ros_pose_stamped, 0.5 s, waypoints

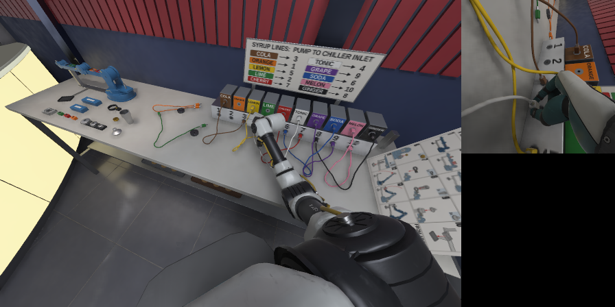R 617 -446 41, 39 -47 -79, 83 55 8, 3, tips 13 33 125, 16 58 126, 7 46 63, -11 43 56, -22 42 51. Base. Head -25 48. Camera 79 -38 600, 58 -28 -76, -42 -91 1
pose: {position: {x: 0.6170, y: -0.4460, z: 0.0407}, orientation: {x: 0.461, y: 0.827, z: -0.118, w: 0.299}}
gripper: {position: 0.0032}
thumb: {thumb_x: 0.0127, thumb_y: 0.0334, thumb_z: 0.1247}
index: {index_x: 0.0157, index_y: 0.0575, index_z: 0.1263}
middle: {middle_x: 0.0066, middle_y: 0.0456, middle_z: 0.0626}
ring: {ring_x: -0.0106, ring_y: 0.0434, ring_z: 0.0556}
little: {little_x: -0.0220, little_y: 0.0418, little_z: 0.0506}
base: {forward: 0.0000, left: 0.0000, turn_left: 0.000}
head: {pan: -0.436, tilt: 0.838}

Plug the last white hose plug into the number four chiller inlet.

pose: {position: {x: 0.6231, y: -0.4536, z: 0.0407}, orientation: {x: 0.460, y: 0.828, z: -0.118, w: 0.299}}
gripper: {position: 0.0005}
thumb: {thumb_x: 0.0165, thumb_y: 0.0531, thumb_z: 0.1185}
index: {index_x: 0.0187, index_y: 0.0376, index_z: 0.1183}
middle: {middle_x: 0.0065, middle_y: 0.0456, middle_z: 0.0628}
ring: {ring_x: -0.0101, ring_y: 0.0431, ring_z: 0.0557}
little: {little_x: -0.0215, little_y: 0.0419, little_z: 0.0507}
base: {forward: 0.0002, left: -0.0002, turn_left: 0.000}
